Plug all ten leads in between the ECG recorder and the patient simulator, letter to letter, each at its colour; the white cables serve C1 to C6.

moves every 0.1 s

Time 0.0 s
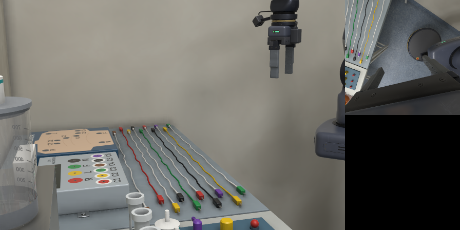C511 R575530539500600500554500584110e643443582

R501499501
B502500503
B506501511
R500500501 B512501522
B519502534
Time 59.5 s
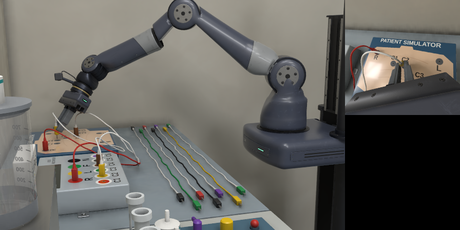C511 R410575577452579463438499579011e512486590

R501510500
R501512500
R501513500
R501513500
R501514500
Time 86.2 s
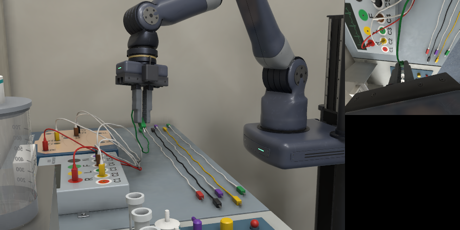C511 R481548483496597477581517556011e546462546

R455487519521490515500
R455492519521490515500
R454495518521490515500
R454498517521490514500
R455506517521489515500
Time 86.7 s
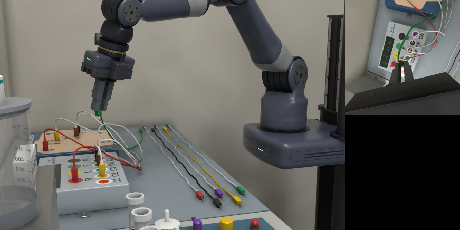C511 R455543493469594513566511575011e538473538

R460516516520489515500
R472529511518491513500
R483541506515493510500
R493543503509495506500
R499538502503498502500
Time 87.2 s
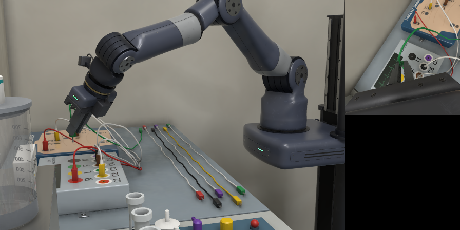C511 R441559497448579532553500585011e532484531

R502529502
R501522501
R501512501
hold
hold
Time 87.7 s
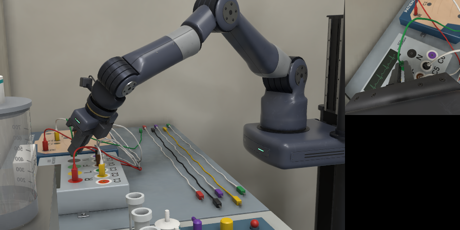C511 R441569498447579532552500585011e530488529

hold
hold
hold
R501502501
R501506501
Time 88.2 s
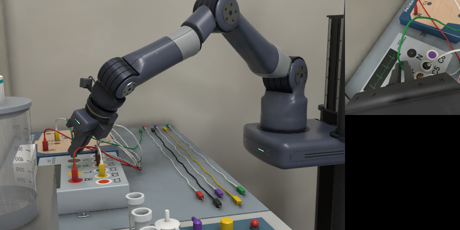C511 R441570497448579532552500585011e530488529

R501509501
R501510501
R501511501
R501513501
R501513501
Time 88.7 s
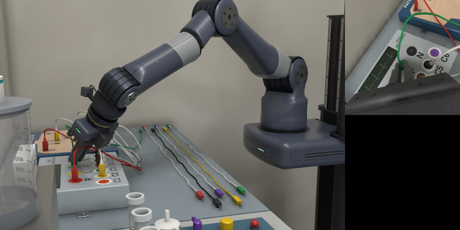C511 R441575497447578533553500585011e529491528

R501514501
hold
R501509501
R501503501
R501497501
R501496502
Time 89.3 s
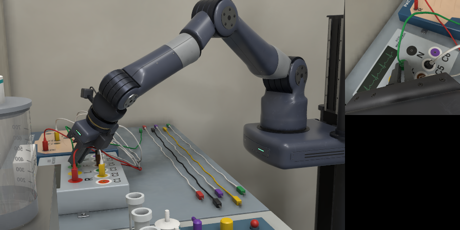C511 R441575497447578533552500585011e529491528

hold
hold
R501497501500500501510
R501499501500500501507
hold
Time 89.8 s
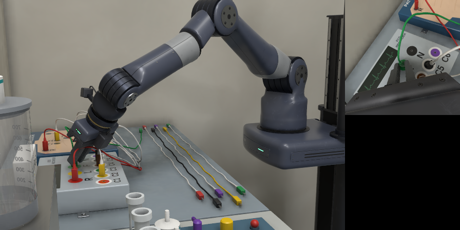C511 R441575497447579532552501585018e529491529

R502498500
R508488497
R515476493501500499500
R523466492503496496500
R528461495504492493503
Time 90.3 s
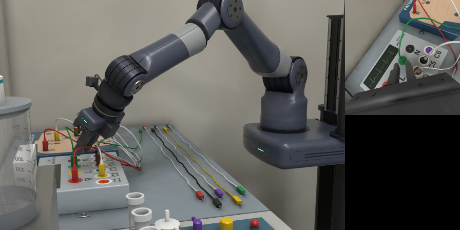C511 R447566495448579532550497587018e534485529

R529464513507488488500
R528472532510484484500
R522484547511482483500
R516493553511482483500
R512500556511482482500
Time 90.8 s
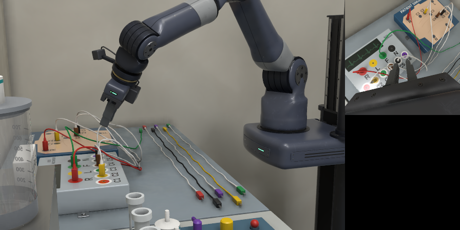C511 R460554512461586534519472594021e542468541

R510502557511482482500
R509503558511482483500
R509504557511482483500
R510504556511482483500
R509503557511482483500
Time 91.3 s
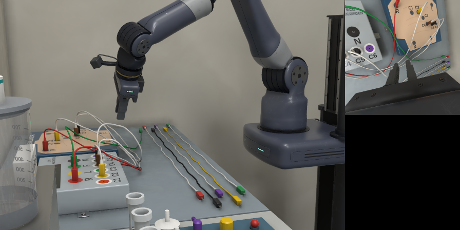C511 R464556543477588541474454585021e542461554

R509503556511482483500
R509503557512482483500
R509503556512482483500
R509504555511482483500
R509505556511481483500
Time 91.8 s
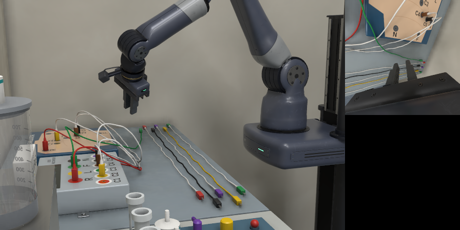C511 R469558574489584554433454558021e540459564

R509506555511482483500
R508508556511482483500
R506511555511482483500
R505515555512481483500
R504519553511481484500
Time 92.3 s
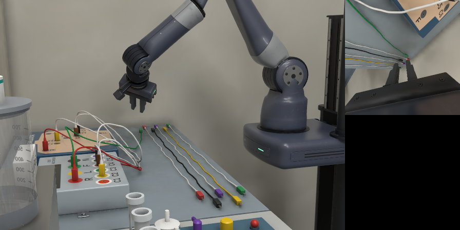C511 R473564604493573568406472521021e536461573

R503522550511482484500
R501526547511483484500
R500528540509485487500
R499527533507488490500
R498523524504493494500
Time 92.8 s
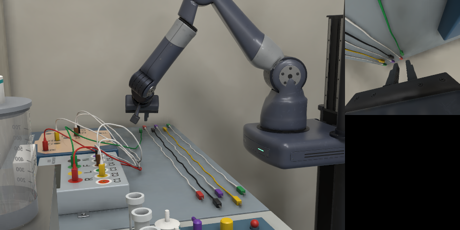C511 R473578628490563577401498489021e524470582

R498519518502497498500
R499510510
hold
hold
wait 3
R501500499
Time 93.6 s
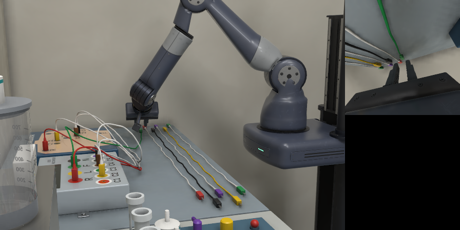C511 R472583633490562578401500487021e521474585

hold
hold
hold
R499504508
R498510516500501500500
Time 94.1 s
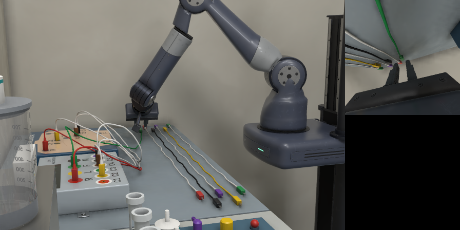C511 R472585635490562578401500487021e520475585

R498513518
R499513515
R500510511
R501507507
hold
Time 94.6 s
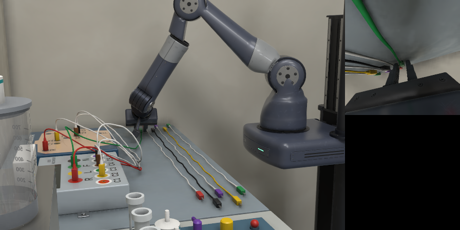C511 R471591641490562578401500488021e517480590

R500500501
R500500501500500500479
hold
R501499500
hold
hold
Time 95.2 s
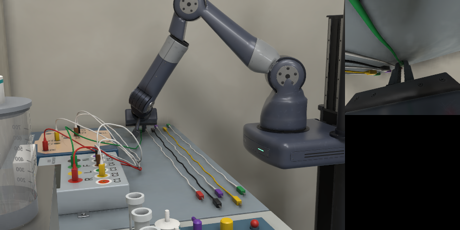C511 R471591641490562578401500488011e517480590

hold
R498490494
R495479487499501501500
R493470482492505504500
R491466481484508506500
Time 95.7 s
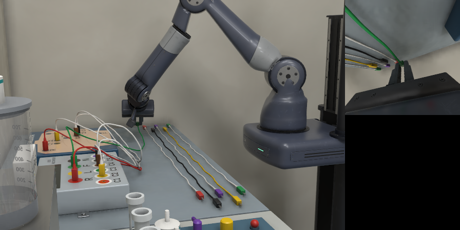C511 R468581635492567573400496493011e521474588

R490464480480510508500
R490464480478512509500
R489465481477512509500
R488466480477512510500
R487468479477512510500
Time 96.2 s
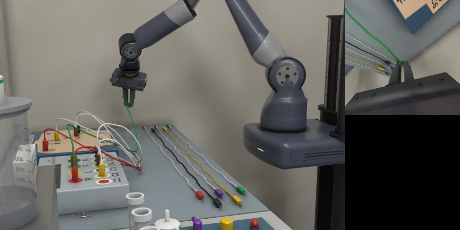C511 R462562624490590542404481520011e535461589

R486471478477512509500
R483474477477512509500
R482476476477512510500
R481482475477512510500
R480486475477512509500
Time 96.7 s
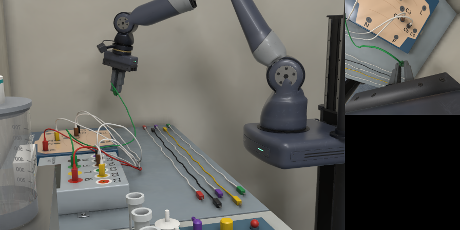C511 R452549611479598504416479550011e540458592

R479493475477512509500
R478499475477512510500
R480508477477512510500
R483516480477511510500
R489527487478511509500
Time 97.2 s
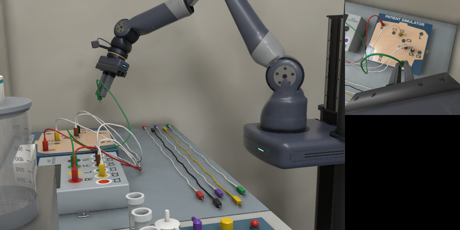C511 R441553598459586470432493573011e537461596

R495535495482510508500
R499538499489506505500
R501536501496503502500
R502530501
R502521501
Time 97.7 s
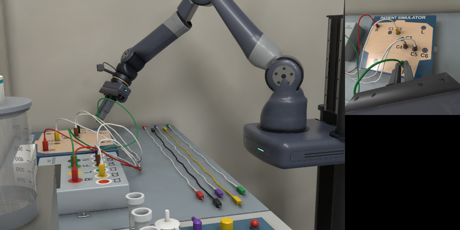C511 R440571598451579462438500579011e529468601

R501511500
hold
hold
hold
hold
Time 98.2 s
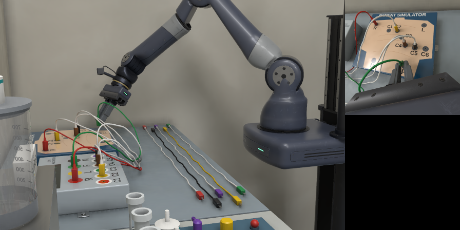C511 R440573598451579463438499579011e528469601

hold
hold
hold
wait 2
R501504500
R501508500
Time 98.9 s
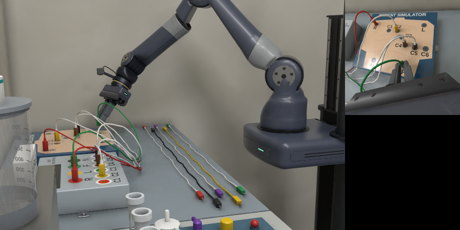C511 R440574598452579463438499579011e528470601

R501509500
R501509501
R501511500
R501513500
R501513500
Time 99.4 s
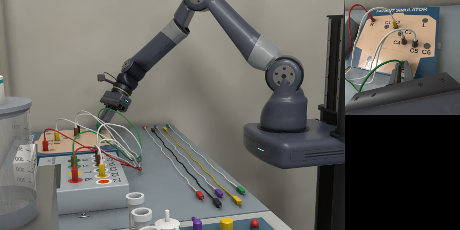C511 R440579598451579462438499579011e525472602

R501514500
R501511500
R501510500
R501504500
R501498500
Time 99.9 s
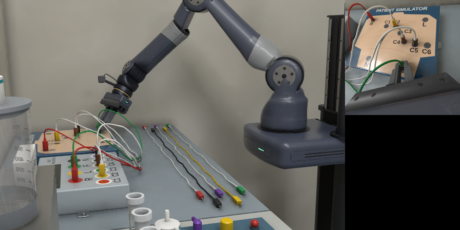C511 R440580598451578462438499579011e525473602

R501496500
hold
hold
R501498500500500500510
R501499500500500500507
